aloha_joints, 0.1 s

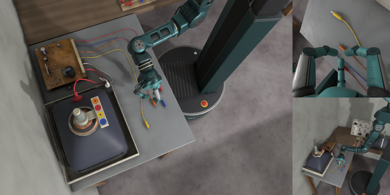R joints -27 7 85 67 -86 91, 322 313 48, -14 43 -89, 37 -81 -45, 21, tips 0 -18 137, 16 9 136, -16 9 136. Torso joints 696. Base. Camera 434 658 1066, -8 -32 -94, -99 9 5
[-0.476, 0.123, 1.487, 1.165, -1.508, 1.591, 0.14, 0.000, -0.018, 0.137, 0.016, 0.009, 0.136, -0.016, 0.009, 0.136, 0.696, 0.000, 0.000, 0.000]

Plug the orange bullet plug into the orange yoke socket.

[-0.474, 0.131, 1.389, 1.194, -1.463, 1.566, 0.14, 0.000, -0.018, 0.137, 0.016, 0.010, 0.137, -0.017, 0.009, 0.136, 0.696, 0.000, 0.000, 0.000]
